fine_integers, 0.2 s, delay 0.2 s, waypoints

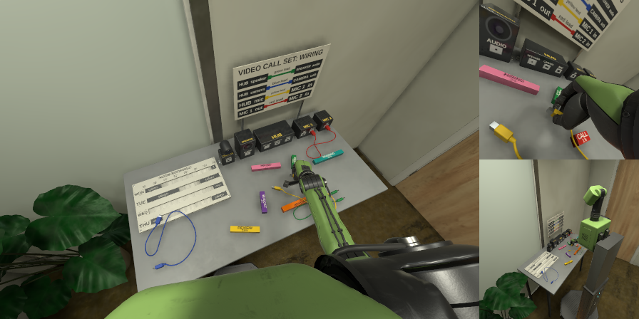R 507 -322 46, 16 -3 -99, 94 -31 16, 7, tips 14 35 124, 23 57 125, 5 57 125, -10 43 55. Base. Head -9 57. Camera 119 -11 845, 53 -8 -84, -15 -99 0
50723,-32167,4612,24535,17673,1682,666,1368,3543,12387,2321,5714,12485,523,5704,12537,-1045,4282,5530,0,0,0,-1496,9998

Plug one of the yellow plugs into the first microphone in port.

51693,-31099,1012,24060,17933,2202,0,1557,5537,11657,2199,4938,12168,521,4739,12014,-1042,4244,5602,1,0,-7,-1475,10000
